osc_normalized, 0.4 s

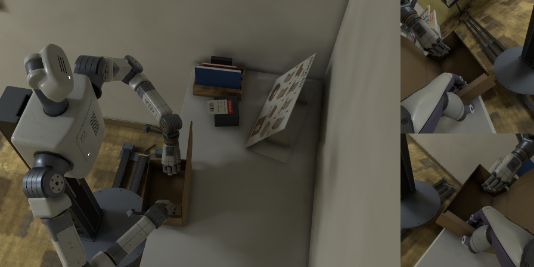R 355 -92 38, 2 -18 -98, -10 98 -18, 7, tips 15 34 124, 20 56 124, 4 56 123, -12 58 120, -28 56 110. L 326 162 37, -2 19 -98, -11 98 19, 34, tips 15 -31 123, 21 -80 125, 4 -80 124, -13 -78 121, -27 -82 109. Camera 686 -719 1793, -13 51 -85, 98 20 -3

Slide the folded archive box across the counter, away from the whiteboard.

[0.000, 0.000, 0.000, 0.000, 0.000, 0.000, 1.00, 0.000, 0.000, 0.000, 0.000, 0.000, 0.000, 0.000, 0.000, 0.000, 0.000, 0.000, 0.000, 0.000, 0.000, 0.000, 0.014, -0.044, 0.237, -0.252, -0.030, 0.078, 0.32, -0.006, 0.004, 0.017, 0.000, 0.062, 0.004, 0.000, 0.059, 0.002, 0.000, 0.045, 0.000, 0.001, 0.047, 0.000]
